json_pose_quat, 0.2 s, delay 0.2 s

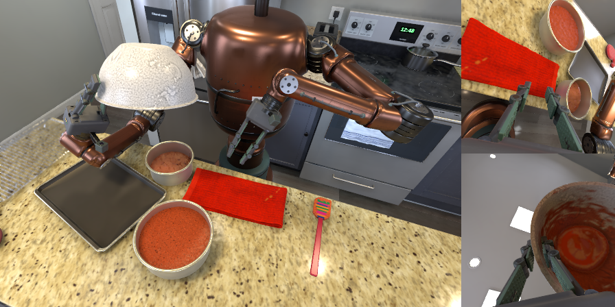R 604 -247 408, -1 59 81, -78 51 -38, 18. L 447 54 136, 43 -36 -83, 2 -91 41, 37. Camera 1029 175 712, -70 -18 -70, -28 96 4
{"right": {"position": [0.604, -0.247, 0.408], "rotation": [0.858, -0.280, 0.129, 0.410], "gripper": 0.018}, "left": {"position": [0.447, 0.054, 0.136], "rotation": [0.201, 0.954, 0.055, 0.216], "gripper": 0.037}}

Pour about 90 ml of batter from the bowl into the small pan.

{"right": {"position": [0.612, -0.232, 0.397], "rotation": [0.801, -0.288, 0.184, 0.492], "gripper": 0.000}}
